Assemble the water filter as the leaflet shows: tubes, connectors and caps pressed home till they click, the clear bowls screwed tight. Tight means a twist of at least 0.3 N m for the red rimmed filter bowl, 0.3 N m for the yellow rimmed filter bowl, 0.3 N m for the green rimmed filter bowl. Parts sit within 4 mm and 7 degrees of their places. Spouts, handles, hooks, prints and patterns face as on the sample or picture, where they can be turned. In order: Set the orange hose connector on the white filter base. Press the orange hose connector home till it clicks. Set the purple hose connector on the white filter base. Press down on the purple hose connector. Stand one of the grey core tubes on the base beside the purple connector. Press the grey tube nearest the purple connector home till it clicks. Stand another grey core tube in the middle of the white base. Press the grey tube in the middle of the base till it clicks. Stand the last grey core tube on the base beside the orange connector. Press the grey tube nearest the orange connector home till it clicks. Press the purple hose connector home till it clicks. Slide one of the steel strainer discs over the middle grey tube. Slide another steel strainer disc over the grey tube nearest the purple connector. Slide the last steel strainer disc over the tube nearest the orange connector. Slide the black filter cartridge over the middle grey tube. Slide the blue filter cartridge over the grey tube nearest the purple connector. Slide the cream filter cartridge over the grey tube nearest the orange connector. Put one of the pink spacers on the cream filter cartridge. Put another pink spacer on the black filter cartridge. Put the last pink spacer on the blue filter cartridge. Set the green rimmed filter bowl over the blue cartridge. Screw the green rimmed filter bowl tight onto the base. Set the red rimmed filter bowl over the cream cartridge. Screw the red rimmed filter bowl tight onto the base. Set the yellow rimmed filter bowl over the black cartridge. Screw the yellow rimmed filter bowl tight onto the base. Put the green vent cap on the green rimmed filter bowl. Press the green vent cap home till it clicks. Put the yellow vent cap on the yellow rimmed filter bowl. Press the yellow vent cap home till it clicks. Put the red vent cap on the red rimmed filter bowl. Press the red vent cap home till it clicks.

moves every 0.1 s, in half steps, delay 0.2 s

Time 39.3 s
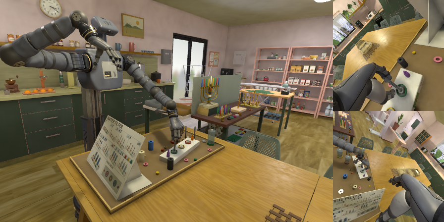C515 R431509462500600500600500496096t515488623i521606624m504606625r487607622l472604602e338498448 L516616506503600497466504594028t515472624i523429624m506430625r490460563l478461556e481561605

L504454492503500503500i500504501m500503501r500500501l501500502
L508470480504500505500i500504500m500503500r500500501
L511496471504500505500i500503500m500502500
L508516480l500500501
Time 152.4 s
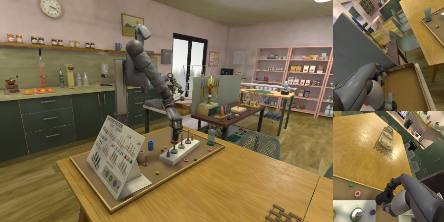C515 R517595493500600499545499411029t515524624i524567626m506568625r490541557l479541552e457485500 L536585728500600500408500539028t516483607i516423608m506456574r490459566l479461559e445574736

R541474596500500500500r499501499
R537482591
R530502572
R520524550
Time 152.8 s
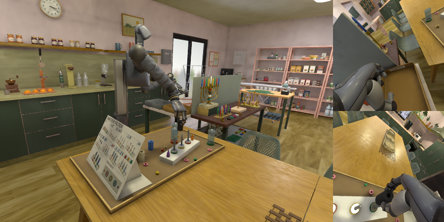C515 R525588514500600499545499411029t515524624i524567626m506568625r490542556l478542551e461490498 L536585728500600500408500539028t516483607i516423608m506456574r490459566l479461559e445574736

R512536527
R505536513
R501526504
R500516500
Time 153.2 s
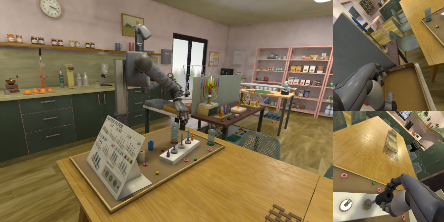C515 R529593523500600499545500411029t515524624i524567626m506568625r490542556l478542551e468502498 L536585728500600500408500539028t516483607i516423608m506456574r490459566l479461559e445574736

hold
hold
hold
hold
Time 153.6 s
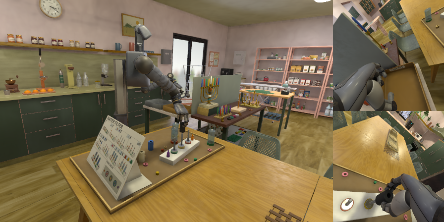C515 R530596523500600499545500411029t515524624i524567626m506568625r490542556l478542551e470505498 L536585728500600500408500539028t516483607i516423608m506456574r490459566l479461559e445574736

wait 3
R500504500501500497500
R498510501502500495500
R498516501502498495500
R498518501
R500520500
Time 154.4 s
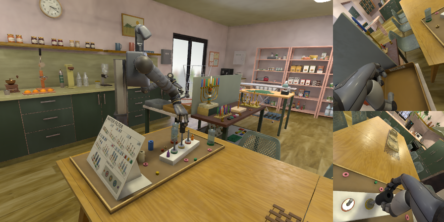C515 R529597524502600500545500411029t515524624i524567626m506568625r490542556l478542551e470505498 L536585728500600500408500539028t516483607i516423608m506456574r490459566l479461559e445574736

R500524500
R500534500
R500546500
R500554500
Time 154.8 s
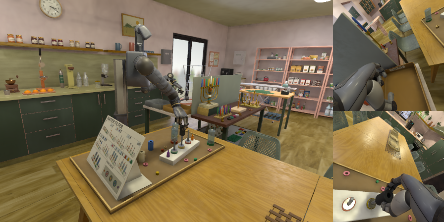C515 R529603524503600501546500411029t515524624i524567626m506568625r490542556l478542551e471507498 L536585728500600500408500539028t516483607i516423608m506456574r490459566l479461559e445574736

R500558500
R500550500
R500538500
R501526502
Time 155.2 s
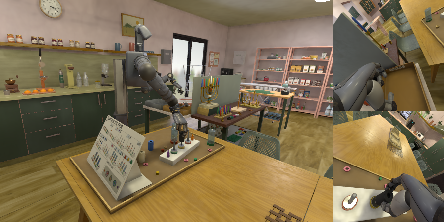C515 R529614523503600501546500411029t515524624i524567626m506568625r490542556l478542551e474514499 L536585728500600500408500539028t516483607i516423608m506456574r490459566l479461559e445574736

R500520500t500509498i500495498m500496499
R498512501t500503500i500498500m500499500
R498506501t500499500i500501500m500501500
Rt500498500i499502500m500502500
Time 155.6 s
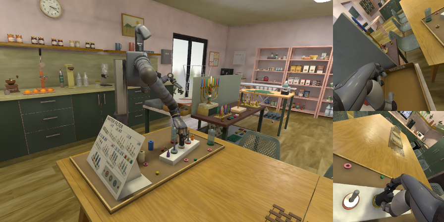C515 R530620524503600501546500411029t515524624i524567626m506568625r490542556l478542551e475519500 L536585728500600500408500539028t516483607i516423608m506456574r490459566l479461559e445574736

Rt500497500i500504500m500503500
Rt500496500i500505500m500504500
Rt500495500i500508500m500506500r500500503l500499502
Ri500506500r500499504l501497503
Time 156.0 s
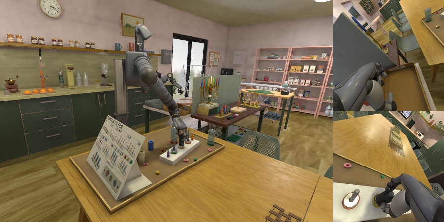C515 R529620524503600501546500411035t515521624i524571626m507571625r490542556l478542551e476520501 L536585728500600500408500539028t516483607i516423608m506456574r490459566l479461559e445574736

Rr500498507l501498505
Rm500502500l500499503
Rr500500504l500500502
Rr500500502l500500502e491506499
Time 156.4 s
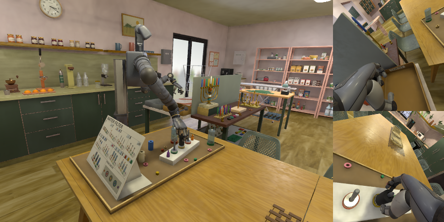C515 R529620524503600501546500411045t515517624i524577626m507576625r490540562l479539555e476520501 L536585728500600500408500539028t516483607i516423608m506456574r490459566l479461559e445574736

Rr500500502l501499502
Rr500500502l501500502e485512499
Rl501500502e483516500
Re483516500
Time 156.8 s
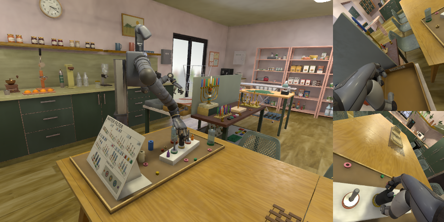C515 R529620524503600501546500411046t515517624i524577626m507577625r490540565l478539558e474521500 L536585728500600500408500539028t516483607i516423608m506456574r490459566l479461559e445574736

Rl500500501e483514500
Re479518501
Re477520502
Re475522503
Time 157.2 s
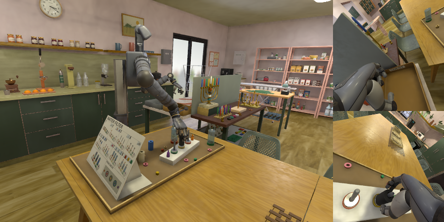C515 R529620524503600501546500411046t515517624i524577626m507577625r490541566l479539559e471524500 L536585728500600500408500539028t516483607i516423608m506456574r490459566l479461559e446574737

Re472526504
Re466532506
Re461538510
Re457546516
